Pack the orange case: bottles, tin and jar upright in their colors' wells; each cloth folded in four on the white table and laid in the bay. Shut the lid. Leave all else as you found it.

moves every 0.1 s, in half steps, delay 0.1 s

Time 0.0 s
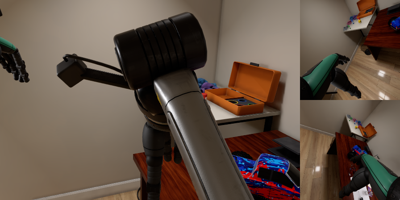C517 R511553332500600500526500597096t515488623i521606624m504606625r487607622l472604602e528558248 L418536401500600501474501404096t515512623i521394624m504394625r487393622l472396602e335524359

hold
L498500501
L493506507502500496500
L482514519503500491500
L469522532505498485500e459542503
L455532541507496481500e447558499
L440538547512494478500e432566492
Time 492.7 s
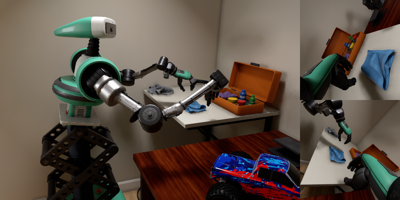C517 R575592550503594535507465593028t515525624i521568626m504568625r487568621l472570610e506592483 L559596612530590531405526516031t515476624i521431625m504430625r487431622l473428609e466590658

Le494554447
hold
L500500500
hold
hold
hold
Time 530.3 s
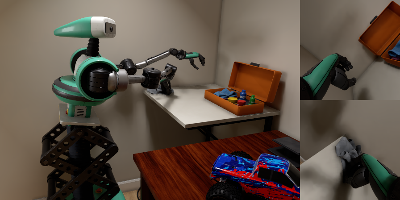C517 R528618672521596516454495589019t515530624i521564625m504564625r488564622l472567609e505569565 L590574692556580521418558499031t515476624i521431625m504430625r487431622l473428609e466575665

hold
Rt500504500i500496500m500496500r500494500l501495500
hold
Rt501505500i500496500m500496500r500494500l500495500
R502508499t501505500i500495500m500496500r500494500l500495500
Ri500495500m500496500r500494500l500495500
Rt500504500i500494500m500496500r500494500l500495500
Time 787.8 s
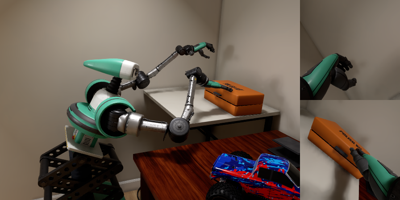C517 R592602591526596511587472541032t556604574i527645595m504656599r482646596l460623585e538617513 L606553689577556529444582489035t515478624i522428625m504428625r487428622l472426609e487595664

Rm501494506
Ri500497503m501496504r500499502
Ri500498502m500495505
R500508500497500507500r499500500
Rm500497503r500500499
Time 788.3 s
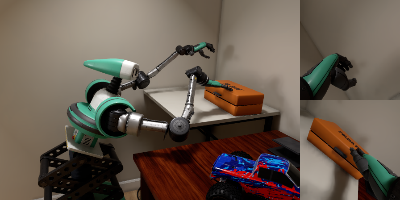C517 R593601591525596511587472541029t556604574i527642598m505653603r482644599l460623585e538616513 L606553689577556529444582489035t515478624i522428625m504428625r487428622l472426609e488595664

R500510500m500497502
R500512500m500497502r500501499
R500514500m501498501
R500514500i500499502m501499500
R500516500m501499499
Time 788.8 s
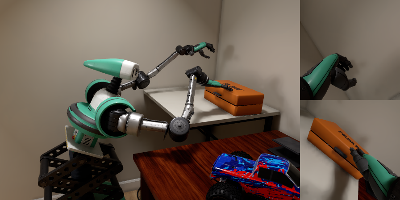C517 R592602591525596511587472541029t556604574i527643597m504654602r482645597l460623585e538617513 L606552689577556529444582489035t515478624i522428625m504428625r487428622l472426609e488595664

R500516500m500500498
R503516501m500499499
R503518501m500499499
R503518501m500498500
R503520501m500497502 L503502501
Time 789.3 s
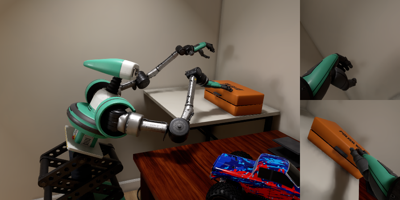C517 R592603591526596512587472541032t556604574i527646594m504656597r482647595l460623585e537618513 L606552689577556529444582489035t515478624i522428625m504428625r487428622l472426609e487595664

R503520501497500509500i500495506m500497503r501497503
R503522501m500497505
R503522501i501494507r501496505
R503522501i501493508m500496506
R504522502m500496506r501496505
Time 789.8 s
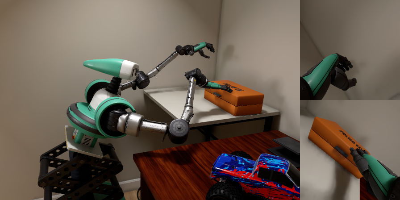C517 R592604591526596512587471541032t556604574i527646594m504656597r482647595l460623585e537619512 L606552688577556529444582489035t515478624i522428625m504428625r487428622l472426609e488595664

R506524501i500493508m500496506r501495506
R506526501m500495506
Ri500492508m500495506r501494506
R506526501m500495507
Ri500492509m500495507r501494506
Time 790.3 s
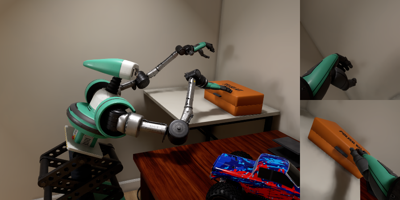C517 R592605591527595513587470540031t556604574i527645595m505656598r482646596l460623585e537619512 L606552688577556529444582489035t515478624i522428625m504428625r487428622l472426609e488595664

R503528501i500492509
Rm500493509r501494507
Ri500491510m500492510
Rm500491510
Rm500490511r501493508
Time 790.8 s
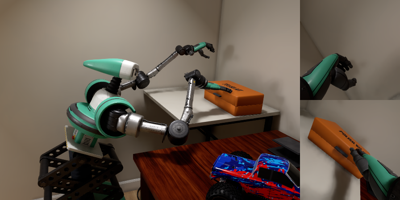C517 R592605591528595513586469540032t556604574i527645595m504656598r482646595l460623585e537620511 L606552689577556529444582489035t515478624i522428625m504428625r487428622l472426609e488595664

R506526501i501491509r501493508 L504502499t500503500i499498500m500498500r500497500l500497500
R506518501m500490511r501493508 L499498496t500508500i499492500m500492500r500491500l501493500
R506510501i501491509m500490511r501493508 L495494489t500513500i500487500m500487500r500487500l500487500
R503498501i500491509m500491509r501493507 L489488483502500499500t500517500i500483500m500483500r500485500l501487500
R502484499 L483482478t500518500i500483500m500483500r500483500l500487498
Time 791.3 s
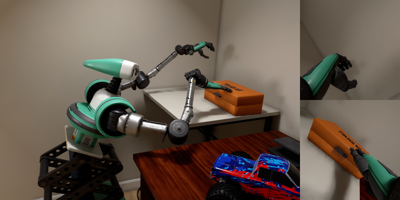C517 R592604591527595513586470540029t556604574i527642598m505654602r482644599l460623585e537619512 L605551687577556529444582489049t515485624i521421625m504421625r487420622l473419609e487596665

R499464496497500507500i500494506m499493507r501495505 L475476469503502501500t500518500i500483500m500482500r500483500l500488496
R495448492502500499500i500495504 L468468461502502499500t500516499i500485499m500484500r500486500l500488495
R488436482505500490500i500504496m500502498r499504496 L463464458503502498500t500510498r500491500l499489495
R484438472508500483500i500507493m500506494r499506493 L463466458503502498500i500496499r500494500
R484444468508500480500i500508493m500507493r499506493 L464468456503502498500
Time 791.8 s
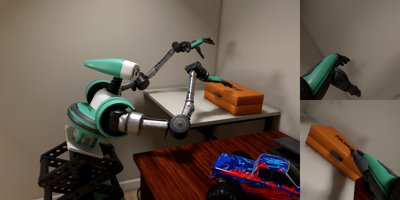C517 R591591588530594514585467540024t556604574i527637603m504648608r483640603l460623585e538613512 L597544677579554530446584492096t515511623i521396625m504395625r487396622l472397603e486598667

R484450468507498481500i500504495e493492464 L465470458
R485458469506500484500m500502498 L471474466503502501500
R487466473507500488500i500502498 L476478475
R491478482505500492500i500502497 L484484482
R495488489501500494500 L491492487502500499500
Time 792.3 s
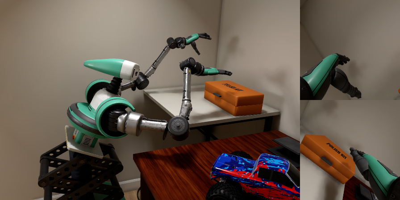C517 R588580581543588520580453537029t556604574i527642599m504654602r482645597l460623585e536612506 L589537669580553530446584495096t515512623i521394624m504394625r487393622l472396602e486597668

L496498493
hold
hold
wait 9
Rt503498501i500501499m500499500
Rt519481512i498493508m500494506r500498502l501500500
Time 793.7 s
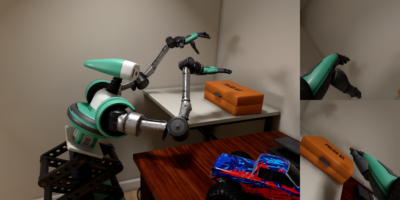C517 R588579580545587520579451537029t556604574i527641600m504654602r482645597l460623585e536612505 L588536667580552530447584496096t515512623i521394624m504394625r487393622l472396602e486597668

Rt521453530i496479517m500479515r502490510l502497504
Rt500424544i495469521m500468518r504476519l506492510
Rt456410540i496477515m500465515r504471519l510484515
Rt445428522i498486508m500476509r503479512l510484513
Rt458457505i499492504m500485504r502484507l506490508
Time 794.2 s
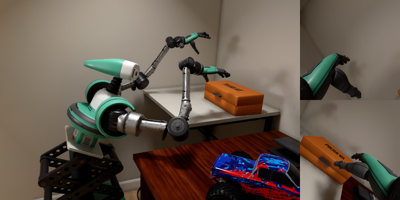C517 R588579580545587520579451537082t550517624i521612621m504617623r486618617l468612597e536612505 L588536667580552530447584496096t515512623i521394624m504394625r487393622l472396602e486597668

Rt482480497
Rt489492498l501499501
hold
hold
hold
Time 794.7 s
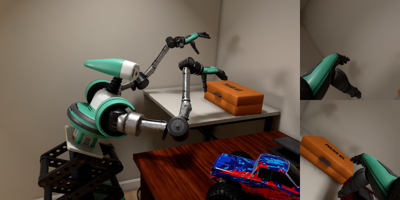C517 R588579580545587520579451537096t516488623i521606624m504606625r488607622l472604603e536612505 L588536667580552530447584496096t515512623i521394624m504394625r487393622l472396602e486597668

hold
hold
hold
hold
hold
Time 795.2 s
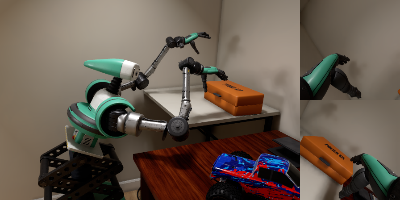C517 R588579580545587520579451537096t515488623i521606624m504606625r488607622l472604602e536612505 L588536667580552530447584496096t515512623i521394624m504394625r487393622l472396602e486597668

hold
hold
hold
hold
hold
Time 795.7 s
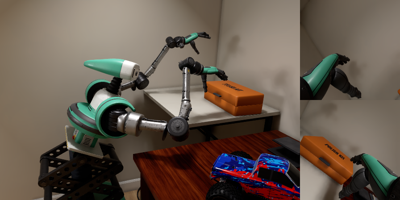C517 R588579580545587520579451537096t515488623i521606624m504606625r488607622l472604602e536612505 L588536667580552530447584496096t515512623i521394624m504394625r487393622l472396602e486597668

done
